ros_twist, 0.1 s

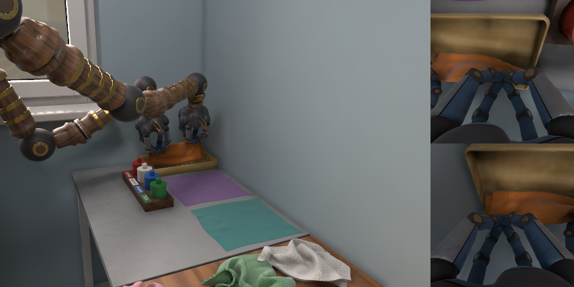R 879 190 886, 23 37 -90, -55 81 19, 6, tips 0 -13 179, 11 -2 178, -1 13 178, -12 2 178. L 720 224 859, 26 17 -95, -80 -50 -31, 8, tips 0 15 177, 13 1 177, -1 -13 177, -13 0 177. Base. Camera -47 -1023 1341, 63 72 -30, 76 -65 3

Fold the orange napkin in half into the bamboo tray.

right_twist: {linear: {x: 0.020, y: 0.042, z: -0.007}, angular: {x: 0.14, y: -0.03, z: 0.00}}
right_gripper: {position: 0.000}
right_thumb: {thumb_x: 0.000, thumb_y: 0.000, thumb_z: 0.000}
right_index: {index_x: 0.000, index_y: 0.000, index_z: 0.000}
right_middle: {middle_x: 0.000, middle_y: 0.000, middle_z: 0.000}
right_ring: {ring_x: 0.000, ring_y: 0.000, ring_z: 0.000}
left_twist: {linear: {x: 0.010, y: 0.010, z: -0.002}, angular: {x: 0.00, y: 0.00, z: 0.00}}
left_gripper: {position: 0.000}
left_thumb: {thumb_x: 0.000, thumb_y: 0.000, thumb_z: 0.000}
left_index: {index_x: 0.000, index_y: 0.000, index_z: 0.000}
left_middle: {middle_x: 0.000, middle_y: 0.000, middle_z: 0.000}
left_ring: {ring_x: 0.000, ring_y: 0.000, ring_z: 0.000}
cmd_vel: {linear: {x: 0.000, y: 0.000}, angular: {z: 0.00}}
